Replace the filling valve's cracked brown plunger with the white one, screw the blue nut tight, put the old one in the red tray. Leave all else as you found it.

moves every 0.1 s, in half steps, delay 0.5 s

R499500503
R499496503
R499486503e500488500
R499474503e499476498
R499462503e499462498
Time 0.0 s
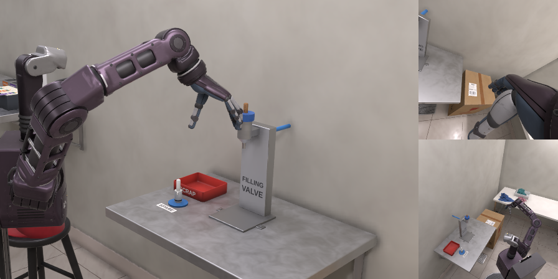C518 R503587550500600500599500515081t513490603i518589604m503590605r489590602l476588586e426572518

R499454503e500456500
R499444503e501452504
R499444503e501454504
R499450503e501456502
R499456503e499458498
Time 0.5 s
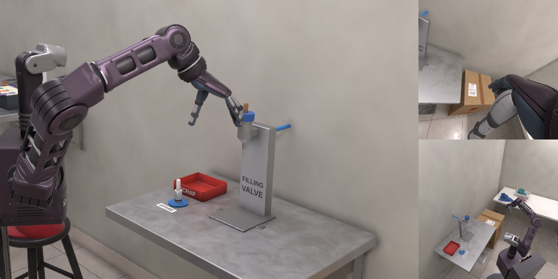C518 R503584550500600500599500515081t513490603i518589604m503590605r489590602l476588586e426570518

R498456501e499458498
R498458501e499458498
R499460503e499460498
R499458503e501460497
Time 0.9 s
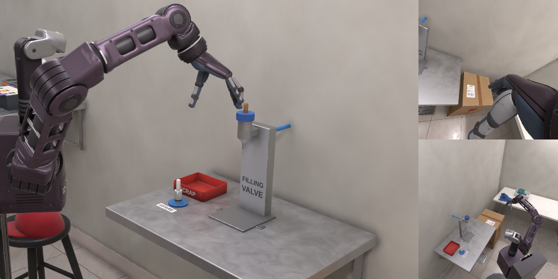C518 R503573550500600500599500514081t513490603i518589604m503590605r489590602l476588586e427560519

R501456502e501458497
R501456502e499456498
R499456503e499456498
R499454503e499456498
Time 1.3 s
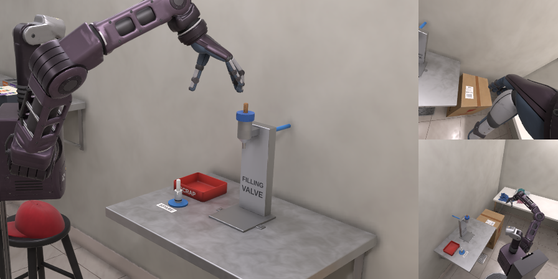C518 R503565550500600500599500514081t513490603i518589604m503590605r489590602l476588586e427551519

R499454503e499456498
R499456503e499456498
R499460503e499458496
R499466503e498460494
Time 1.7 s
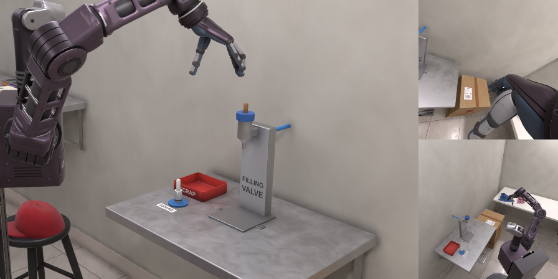C518 R503556550500600500599500514081t513490603i518589604m503590605r489590602l476588586e427542518

R499476503e498470494
Re499486496
hold
hold
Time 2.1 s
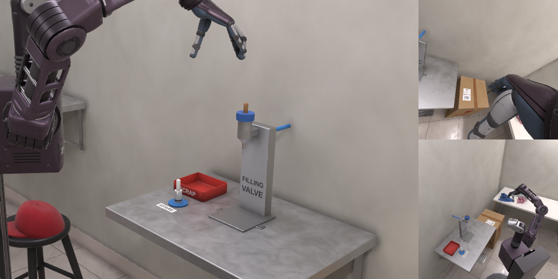C518 R503547550500600500599500515081t513490603i518589604m503590605r489590602l476588586e427533518

hold
hold
B503502502
B513508509
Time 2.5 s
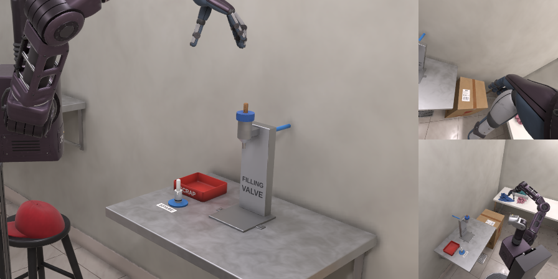C518 R503542550500600500599500515081t513490603i518589604m503590605r489590602l476588586e426527517

B526517518
B538526527
B545531532
B548533533
B545530531
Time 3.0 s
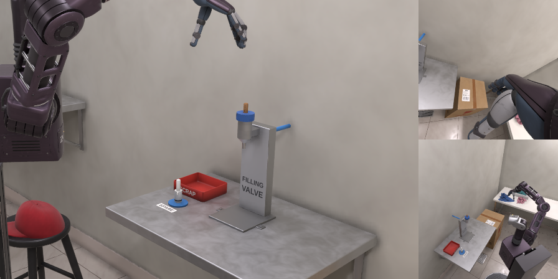C518 R503542550500600500599500515081t513490603i518589604m503590605r489590602l476588586e427527518

B537525526
B525517519
B511508509
hold
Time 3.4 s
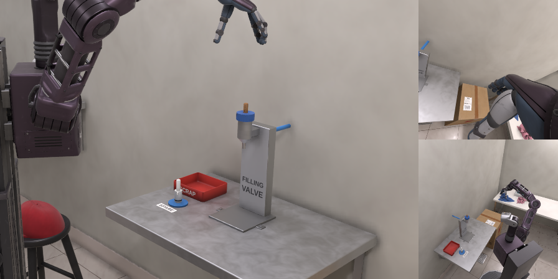C518 R518542571500600500598500521081t513490603i518589604m503590605r489590602l476588586e444527534

hold
hold
hold
hold
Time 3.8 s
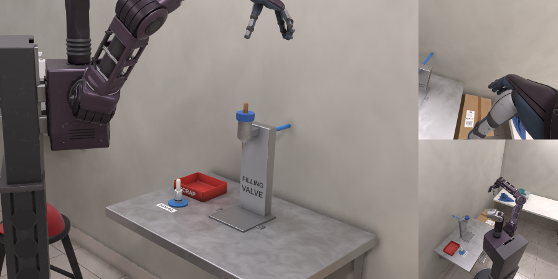C518 R535542595500600500596500529081t513490603i518589604m503590605r489590602l476588586e463527551

hold
hold
hold
hold
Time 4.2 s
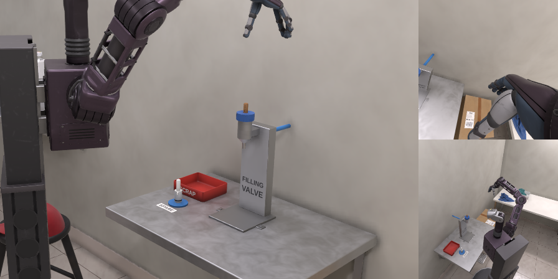C518 R533542594500600501596500529081t513490603i518589604m503590605r489590602l476588586e463527552

hold
R498514524t500504501i500498501m500499500r500497500l500498501e510508499
R495532548t500518504i500491503m500495501e523516499
R496552575500502500500t500507502i500496501m500498500e530514507
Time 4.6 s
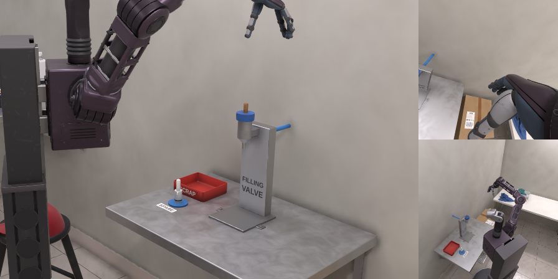C518 R534542595500600500596500529081t513490603i518589604m503590605r489590602l476588586e463527552

R496564592t500498499i500501500m500498500e537512517
R493570604500502500500i500504499e536504530
R493574608500502500500
R493574608500502500500
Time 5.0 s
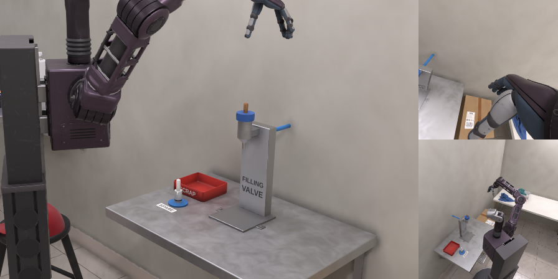C518 R534543597500600500596500529081t513490604i518589604m503589605r489589602l476587586e464527552

R493574608500502500500e540504560
R494574606t500499500
R494574606502502499500
R493572604
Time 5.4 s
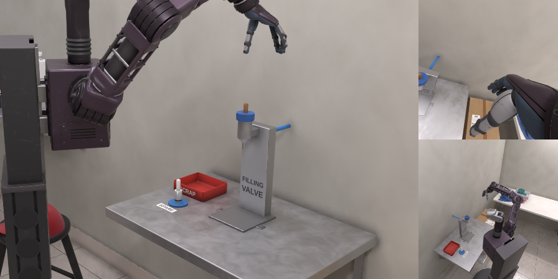C518 R533555614500600500596500528079t512495605i518586605m503586605r490587602l476586587e471529556

R493566597500502500500
R493558585500502500500
R494546568e512506566
R495532548
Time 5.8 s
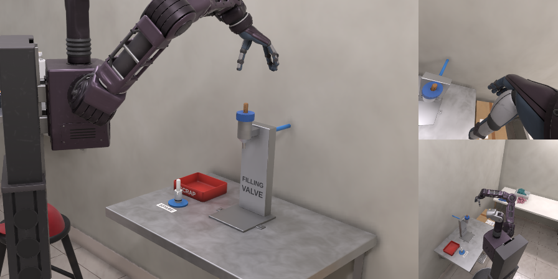C518 R532570635500600499596500526081t512492604i518587605m503586605r490587602l476586587e478529569

R496520531
R496514518
R498508513
hold
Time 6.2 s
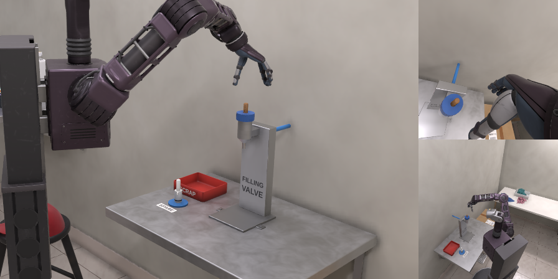C518 R531584655499600499597501525081t512492604i518587605m503586605r490587602l476586587e484531586

hold
R496500501
hold
hold
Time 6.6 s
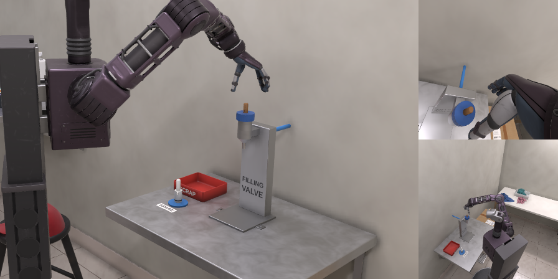C518 R531590663500600500597500525081t512492604i518587605m503586605r490587602l476586587e485532594

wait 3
R497498503
hold
R496498501
R496498501
hold
hold
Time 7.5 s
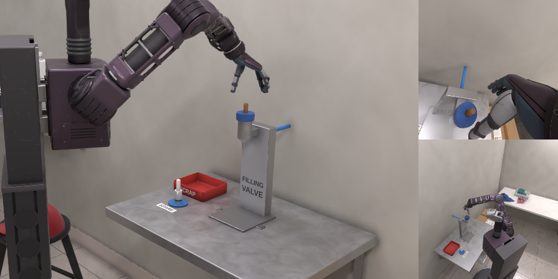C518 R531591663500600500597500525081t512492604i518587605m503586605r490587602l476586587e485532595

R492526501500520500500t500507501i500496501m500496500r500495500l500499501e506510513
R487552500500542500500e515520531
R491566503500568500500i500496500m500496500r500495500e510522560
R495566504500584500500i500497500m500496500r500497500l500497501
R497562503499588498500i500497500l500496502
R496552501497580499500t500509501i500497501
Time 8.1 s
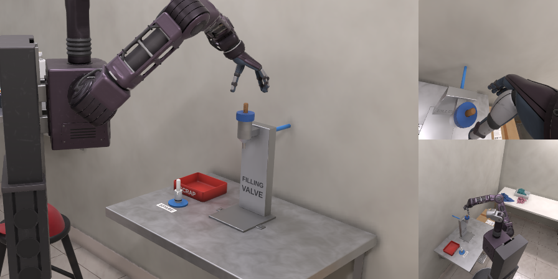C518 R530590664500600500597500525081t512492604i518587605m503586605r490587602l476586587e485532595

R498536501499554498500t500500499i500499500
R498524501500532500500t501511501i500496501m500497500
R497510499500514500500t500496499i500500499m500500499
Ri500501499m500501500
